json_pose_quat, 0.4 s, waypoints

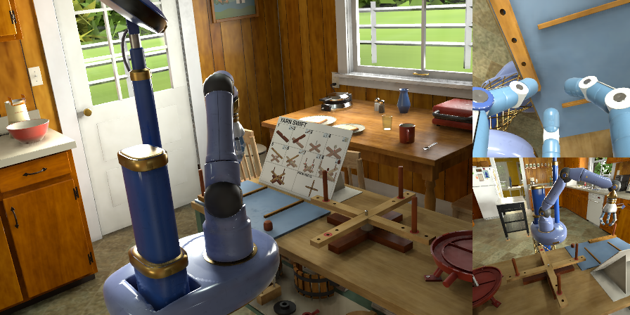R 382 395 1002, 0 0 -100, 70 -71 0, 32, tips 0 -24 146, 20 12 147, -21 12 147. Base. Camera -651 -1132 1617, 53 79 -31, 80 -59 -11
{"arm": {"position": [0.382, 0.395, 1.002], "rotation": [0.001, 0.925, 0.380, -0.002], "gripper": 0.032, "thumb": [0.000, -0.024, 0.146], "index": [0.020, 0.012, 0.147], "middle": [-0.021, 0.012, 0.147]}, "base": [0.000, 0.000, 0.000]}

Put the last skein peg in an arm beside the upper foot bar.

{"arm": {"position": [0.323, 0.525, 0.989], "rotation": [-0.003, 0.923, 0.384, 0.002], "thumb": [0.000, -0.023, 0.146], "index": [0.020, 0.012, 0.146], "middle": [-0.020, 0.011, 0.146]}}
